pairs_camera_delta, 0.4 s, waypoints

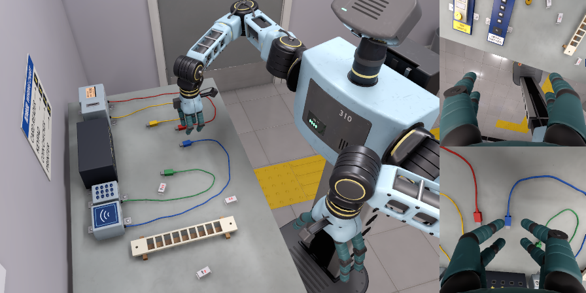R -94 -69 1266, -2 69 72, 41 67 -62, 25, tips 19 -21 131, 19 21 131, -19 21 131, -19 -21 131. L 210 191 759, 1 68 74, -55 -61 57, 112, tips 19 66 131, 19 -66 131, -19 -66 131, -19 66 131. Base. Camera 983, 0 -68 -74

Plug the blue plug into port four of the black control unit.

R: position x=+3 y=+45 z=+71 rotation rx=+0.1 ry=+1.4 rz=+2.0 grip=+1 thumb thumb_x=+0 thumb_y=+0 thumb_z=+0 index index_x=+0 index_y=+1 index_z=+0 middle middle_x=+0 middle_y=+1 middle_z=+0 ring ring_x=+0 ring_y=-1 ring_z=+0 | L: position x=-1 y=+1 z=+0 | base forward=+0 left=+0 turn_left=+0.0
